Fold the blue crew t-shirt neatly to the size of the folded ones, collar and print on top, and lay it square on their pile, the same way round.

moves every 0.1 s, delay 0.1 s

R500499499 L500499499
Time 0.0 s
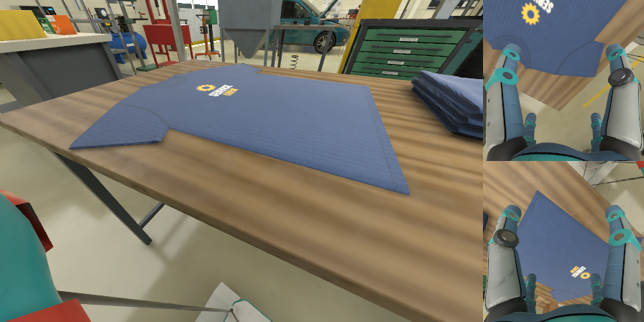C542 R528466293500600500417500555126t500427623i572500623m500572623r428500623e582425247 L449465356500600500583500445126t500573623i573500623m500427623r427500623e393424312 E533542

E490497
E466491
E433482
E400473
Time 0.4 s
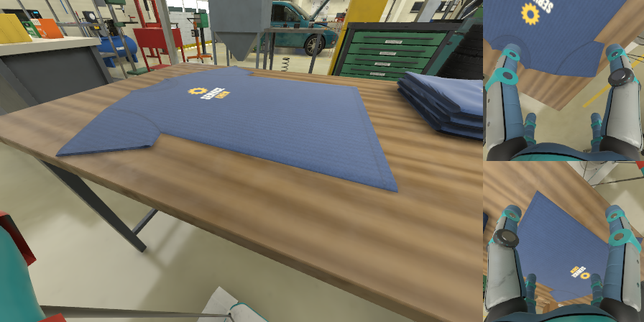C541 R523466294500600499413500549126t500427623i572500623m500572623r428500623e580426253 L440465351500600500587500451126t500573623i573500623m500427623r427500623e387424304 E529541

E376467
E367465
E375467
E399473
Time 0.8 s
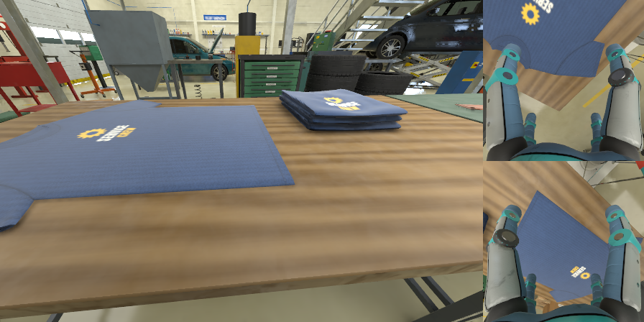C533 R488469297500600499400500500126t500427623i572500623m500572623r428500623e558429288 L388468306500600500600500500126t500573623i573500623m500427623r427500623e365427239 E500533

E435482
hold
L500498499
hold
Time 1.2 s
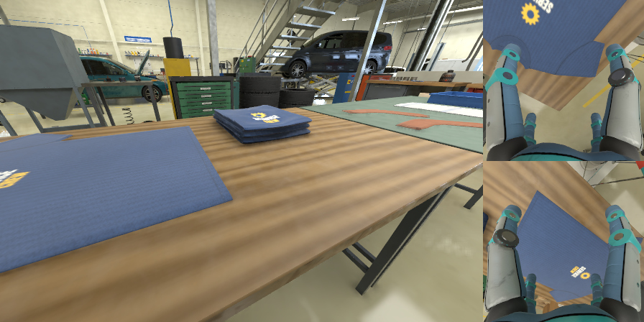C528 R469471290500600499404500472126t500427623i572500623m500572623r428500623e539430302 L370470271500600500596500528126t500573623i573500623m500427623r427500623e368429200 E483529

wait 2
L500499499
hold
E514501
E541503
E576506
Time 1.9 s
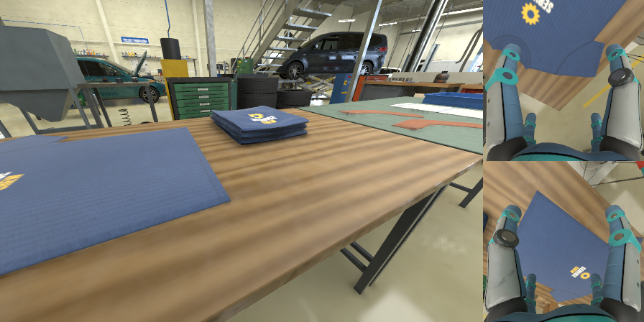C528 R469471290500600499404500472126t500427623i572500623m500572623r428500623e539430302 L370470271500600500596500528126t500573623i573500623m500427623r427500623e367429200 E483529

E605507
E621508
E619508
E600507
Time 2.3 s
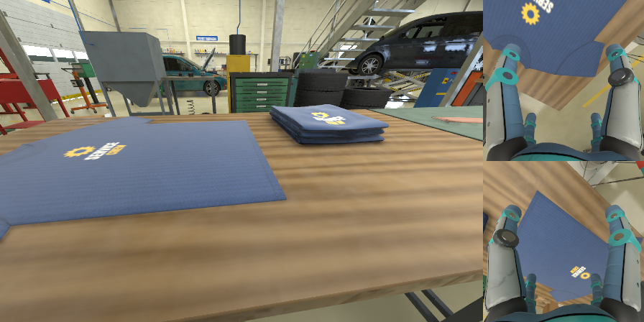C530 R495470297500600499400500510126t500427623i572500623m500572623r428500623e564430282 L396469316500600500600500490126t500573623i573500623m500427623r427500623e367429251 E505530

E566505
hold
hold
hold
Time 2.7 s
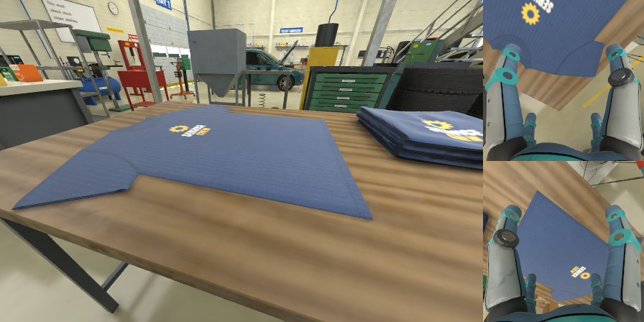C531 R519470295500600499410500543126t500427623i572500623m500572623r428500623e579429257 L432469346500600500590500457126t500573623i573500623m500427623r427500623e383428295 E525531

hold
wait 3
Li503500499r497500499
Li510500495r490500495
Li515500492r485500492
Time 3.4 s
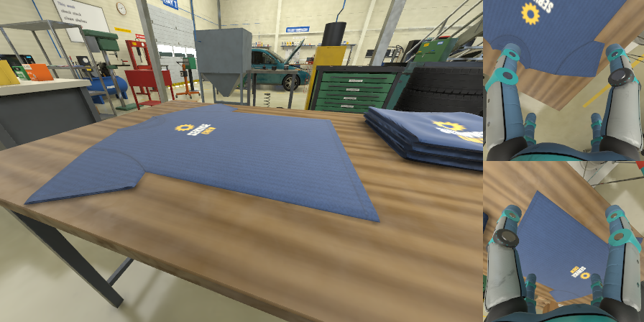C531 R520470294500600499410500545126t500427623i572500623m500572623r428500623e579429256 L434469347500600500590500456126t500573623i574500623m500427623r426500623e384428297 E526532

Li514500492r486500492
Li511500493r489500493
Li510500492r490500492
Li508500493r492500493
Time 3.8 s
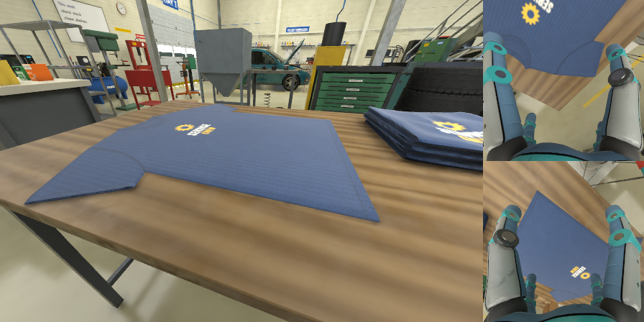C531 R520470294500600499410500545126t500427623i572500623m500572623r428500623e579429256 L434469347500600500590500456126t500573623i589500614m500427623r411500614e384428297 E526532

hold
hold
Ri503500499r497500499
Ri510500495r490500495
Ri512500494r488500494
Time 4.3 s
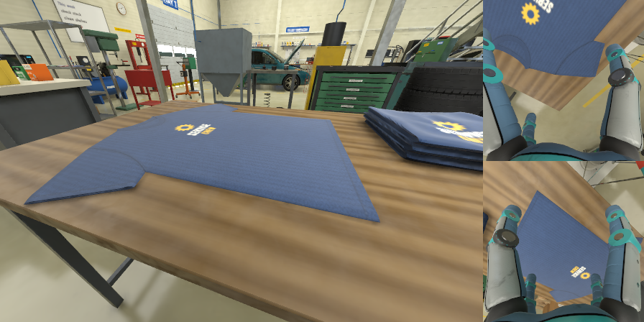C531 R520470294500600499410500545126t500427623i573500623m500572623r427500623e579429256 L434469347500600500590500456126t500573623i596500608m500427623r404500608e384428297 E526532

Ri518500489r482500489
Ri516500489r484500489
Ri511500492r489500492
Ri506500495r494500495
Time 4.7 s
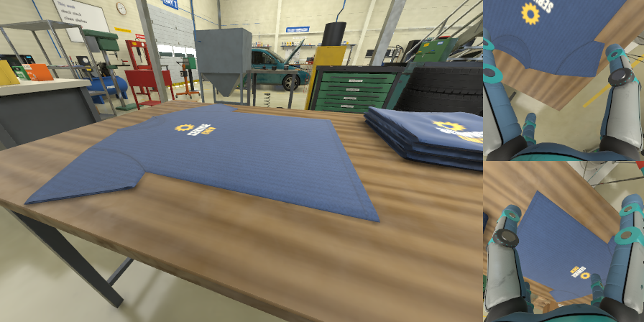C531 R520470294500600499410500545126t500427623i590500614m500572623r410500614e579429256 L434469347500600500590500456126t500573623i596500608m500427623r404500608e384428297 E526532

Ri503500497r497500497
Rt500503500m500498500 Lt500497500m500503500
R501502501500497500500t500511500m500489500 L498502500500497500500t500489500m500511500
R503507502500494500500t500512500m500488500 L496507501500494500500t500488500m500512500
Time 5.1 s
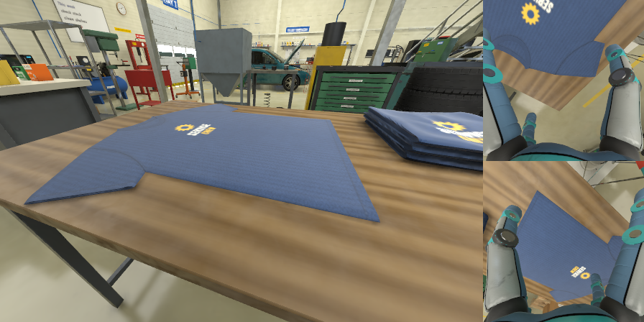C531 R520470294500600499410500544126t500429623i596500609m500571623r404500609e579429256 L434469347500600500590500456126t500571623i596500608m500429623r404500608e384428297 E526532

R505510503500492500500t500511500m500489500 L495511503500492500500t500489500m500511500
R506512504500491500500t500508499m500490499 L494512503500491500500t500493500m500511500
R506513504500490500500t500506500m500489500 L494513503500489500500t500494500m500511500
R507515504500488500500t500505500m500489500 L493515503500488500500t500495500m500511500
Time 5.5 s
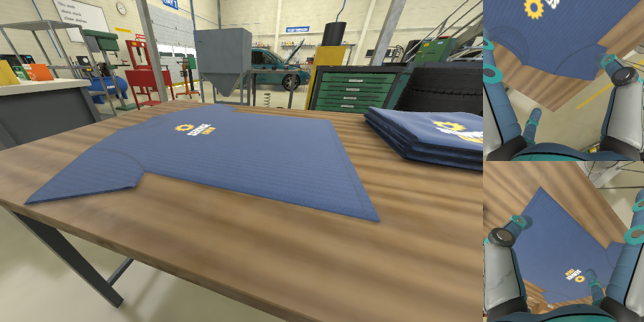C531 R522475296500600499406500533100t500443623i596500608m500557623r404500608e581432257 L432474348500600500595500467100t500558624i596500608m500444624r404500608e382430297 E526532

R507516505500487500500t500505500m500488500 L492516504500488500500t500495500m500511500
R508517505500487500500t500506500m500489500 L492517504500487500500t500494500m500511500
R508517505501487500500t500507500m500489500 L491518504500486500500t500492500m500511500
R509518506501486500500t500508500m500495500 L491519505501486500500t500492500m500506500
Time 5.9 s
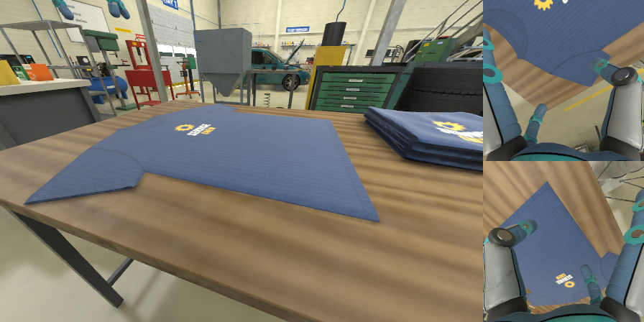C531 R525482298500600499401500514081t500449623i596500608m500543623r404500608e584438258 L428482350500600500599500486081t500551624i596500608m500456624r404500608e381432297 E526532

R509519506500485500500t500508500m500495500 L491519505500486500500t500492500m500505500e495510501
R509520506500485500500t500508500m500496500 L491520505500485500500t500493500m500504500e495512502
R510520507500484500500t500504500m500498500 L490521505500484500500t500497500m500501500
R510520507500484499500t500508499i499500502m500486497r501500502 L490520505501484500500t500494499i499500501m500511498r501500501
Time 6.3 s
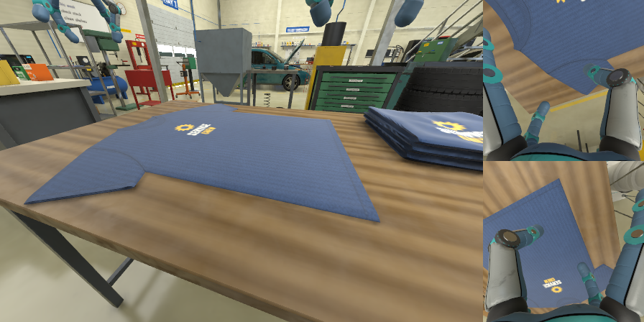C531 R529491301499600500400499492066t500459623i596500608m500538623r404500608e587444259 L425490353500600500600500508066t500541624i596500608m500462624r404500608e379436297 E526532

R510521507500484499500t500505500i501500500m500498500r499500500e506513501 L490521505500484500500t500498500i500500501m500502500r500500501
R510522507500484500500t500508498i499500501m500489497r501500501e507512500 L490522505500483500500t500495499m500506499
R510522507500483500500t500501500i500500499m500505501r500500499 L490522506500483500500t500497500m500497500
R511522507501483500500 L490522506500483500500
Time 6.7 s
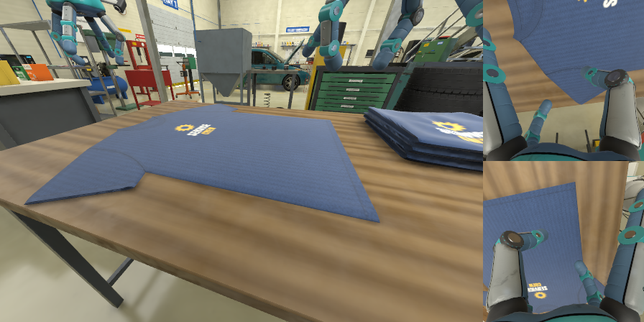C531 R534501304500600499405500468050t500466622i595500609m500530622r405500609e590450260 L420500355500600500595500532056t500537623i596500608m500467623r404500608e378439297 E526532

R510522507501483500500t500498501i502500498r498500498 L490522506500484500500
R511521507500483500500i502500498r498500498 L490522505501484500500
R510520507500484500500i502500498m500501500r498500498 L490522505501484500500e498509503
R510521506500484500500 L490521505500483500500e499510504
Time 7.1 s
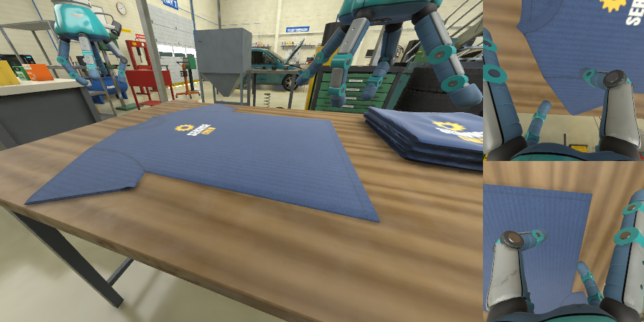C531 R539511308500600499416500446058t500464623i593500611m500535623r407500611e592457260 L416511358500600500584500554057t500536623i596500609m500465623r404500609e378441299 E526532

R510521506500484500500i502500498r498500498 L489521505500484500500
R510520507500485500500i502500498r498500498 L491520506500485500500
R509519506501485500500i504500496r496500496 L491520505500485500500
R508519506501485500500 L491519505500485500500
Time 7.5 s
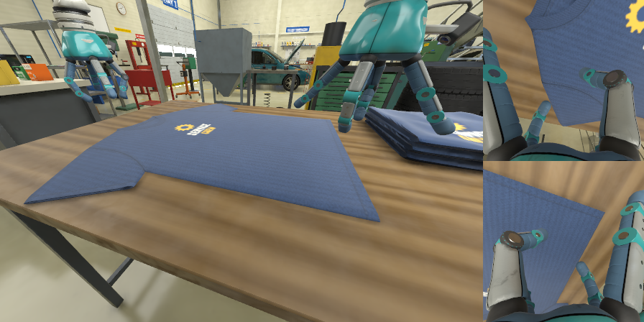C531 R543520311500600499431499428058t500464623i592500613m500535623r408500613e594463260 L412520361500600500569501573058t500536623i596500609m500465623r404500609e378444301 E526532

R509518506500486500500 L491518504501486500500
R508517506500486500500 L492517504501486500500
R508516505500487499500 L492517504500487500500
R507515505501488499500 L493516504500488500500
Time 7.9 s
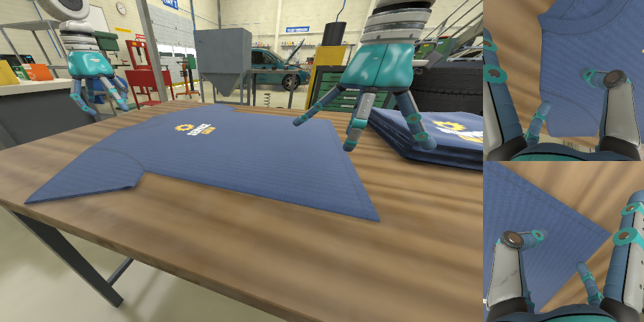C531 R547528314500600500448500415058t500464623i592500612m500535623r408500612e595468260 L409528363500600500552500585058t500536623i596500609m500465623r404500609e379445303 E526532

R507514504501489500500 L493514503500489500500
R507513504500490500500 L494513503500490500500
R506511503500491500500 L494511503500491500500
R504510503500492500500 L494510502500492500500
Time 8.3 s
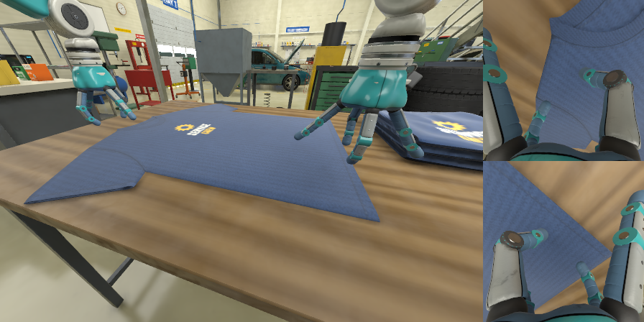C531 R550535316500600500462500407058t500464623i592500612m500535623r408500612e595472260 L406535365500600500538500593058t500536623i596500609m500465623r404500609e381447305 E526532

R503506502500495500500e499501500 L496506501501494500500
L499502500e498504500
hold
hold
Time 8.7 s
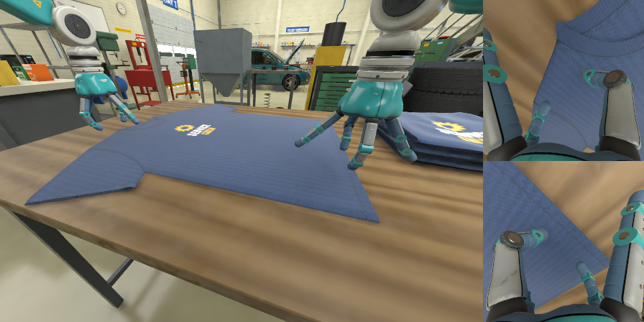C531 R551538317500600500468500405058t500464623i592500612m500535623r408500612e594474260 L405538365500600500531500595058t500536623i596500609m500465623r404500609e381449306 E526532

hold
hold
R500498499 L500498499
R500497499 L500497498
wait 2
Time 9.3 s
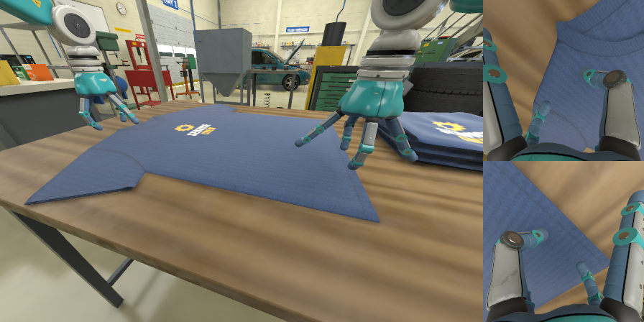C531 R551537316500600500468500405058t500464623i592500612m500535623r408500612e595473260 L405537365500600500531500595058t500536623i596500609m500465623r404500609e381449306 E526532

hold
R500501499 L499501500
R500503498 L499503500
R500506498 L500505499
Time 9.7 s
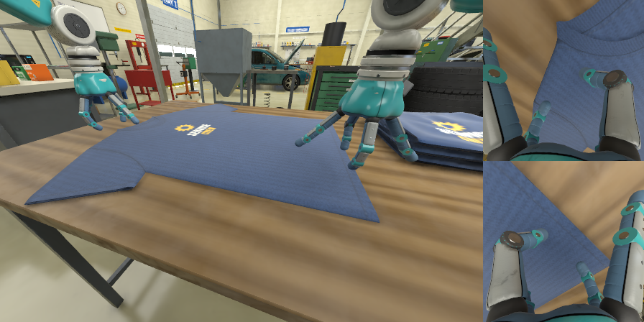C531 R551538316500600500468500405058t500464623i592500612m500535623r408500612e595474260 L404538365500600500531500595058t500536623i596500609m500465623r404500609e381449306 E526532

R500507499 L500506499
R500507499 L500508499
R499507499 L499508500
R499508499 L499508499
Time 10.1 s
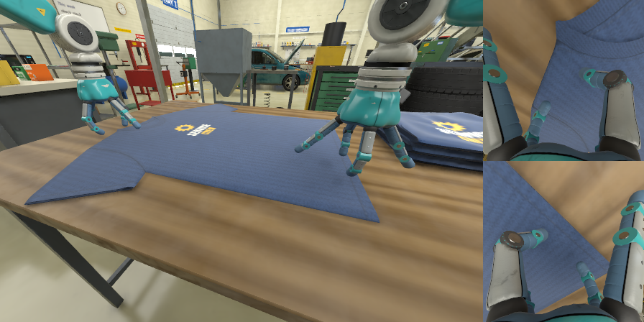C531 R551541316500600500468500405058t500464623i592500612m500535623r408500612e595475260 L405541365500600500531500595058t500536623i596500609m500465623r404500609e382450307 E526532

R500507499 L499507500500500499500
R501506499 L500506500
R500504499 L500504499
R500502499 L500501499
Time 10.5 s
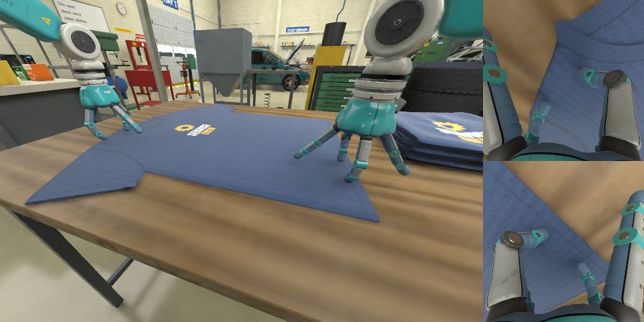C531 R551545316500600500468500405058t500464623i592500612m500535623r408500612e594478260 L404545365500600500531500595058t500536623i596500609m500465623r404500609e382452308 E526532

hold
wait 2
R499500499 L500500499
R499501499 L500501499
L499501499
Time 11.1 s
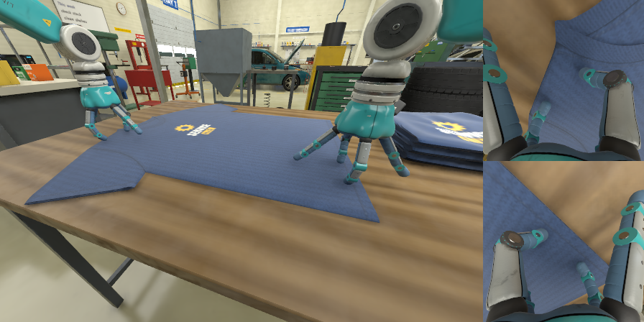C531 R551545316500600500468500405058t500464623i592500612m500535623r408500612e594478260 L404545365500600500531500595058t500536623i596500609m500465623r404500609e382452308 E526532

hold
R500499500
hold
hold
R500500499 L500500500
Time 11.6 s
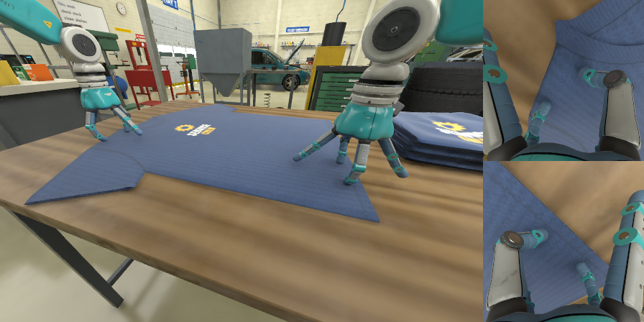C531 R551546316500600500468500405058t500464623i592500612m500536623r408500612e594478260 L404546365500600500531500595058t500536623i596500609m500465623r404500609e383452309 E526532

R500501499 L500501500
L500501499
hold
hold
R500500499 Lm500500501
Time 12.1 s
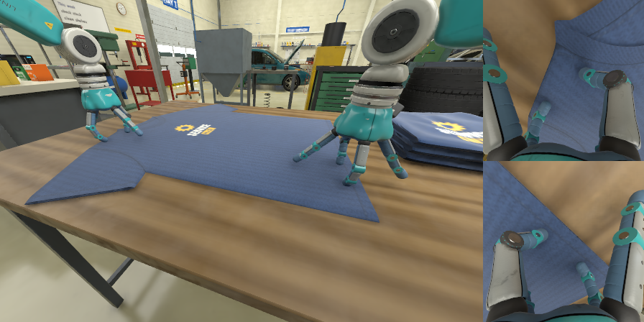C531 R551547316500600500468500405058t500464623i592500612m500535623r408500612e594479260 L404546365500600500531500595057t500535623i596500609m500464623r404500609e383452309 E526532

R500501499 L500501499
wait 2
Rt500508500m500492500 Lt500492500m500508500
Rt500512500m500489500 Lt500488500m500512500
Rt500512500m500489500 Lt500488500
Rt500504499m500495499 Lt500495499m500507499
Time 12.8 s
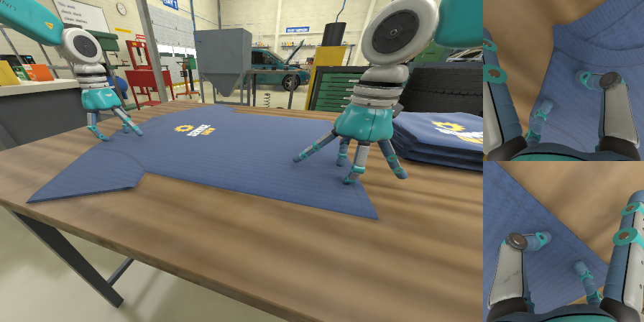C531 R551547316500600500468500405044t500472623i592500612m500529623r408500612e594479260 L404546365500600500531500595043t500528623i596500609m500471623r404500609e383453309 E526532

Rt500514495i502500498m500481493r498500498 Lt500486494i497500502m500520492r503500502
Rt500522489i499500501m500470484r501500501 Lt500478489i495500504m500530483r505500504
Rt500523488i497500503m500469482r503500503 Lt500477488i495500504m500530482r505500504
Rt500515492i496500503m500480488r504500503 Lt500486493i495500504m500518490r505500504
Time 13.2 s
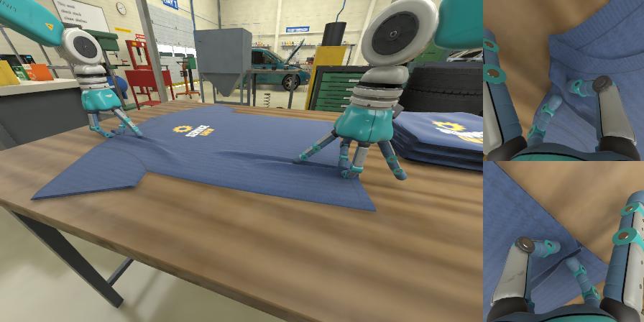C531 R551547316500600500468500405004t500490617i591500613m500507615r409500613e594479259 L404547365500600500531500595004t500511617i593500611m500493614r407500611e383453309 E526532

Rt500505499i495500503m500494499r505500503 Lt500496500i495500504m500505500r505500504
R499498500t500500502i496500503m500500503r504500503 Lt500500502i494500504m500500503r506500504
Rt500499502i495500503m500502504r505500503 Lt500500502i494500504m500498504r506500504
Rt500501502i495500503m500502504r506500503 Li494500504m500498504r506500504
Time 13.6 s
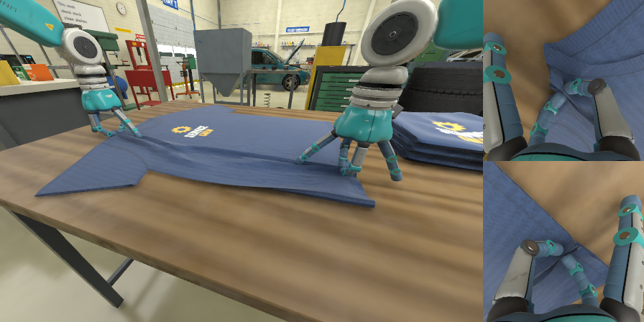C531 R551547316500600500468500405003t500490619i586500617m500506616r413500616e594479260 L404547365500600500531500595002t500511619i587500616m500495616r413500616e383453309 E526532

Ri498500501m500502503r503500502 Lt500498502i494500503m500498503r506500503
Rt500501502i499500500m500502503r502500501 Lt500499502m500498503r504500502
R500499499i501500499 Lt500500502i499500500m500498502r501500500
Rt500499501i503500498m500502502r497500498 Li505500498m500498502r496500498
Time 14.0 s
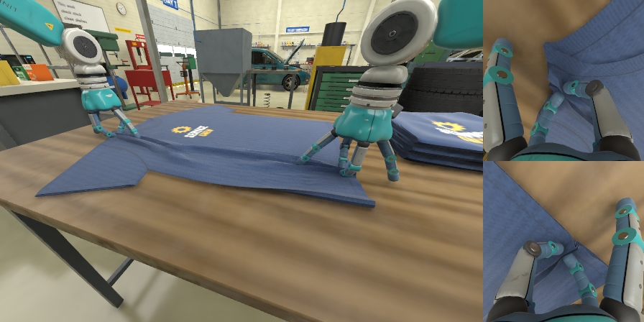C531 R551547316500600500468500405005t500491621i582500619m500509620r417500619e594479260 L404547365500600500531500595004t500509621i580500619m500492620r419500619e383453309 E526532

Rt500498501i505500497m500502501r495500497 Lt500502501i507500496r493500496
Ri506500496m500502501r493500496 Li507500496m500497502r492500495
Rt500498501i506500496m500502501r494500496 Lt500502501i506500495r493500496
Ri505500496m500502501r495500496 Li507500494r495500496
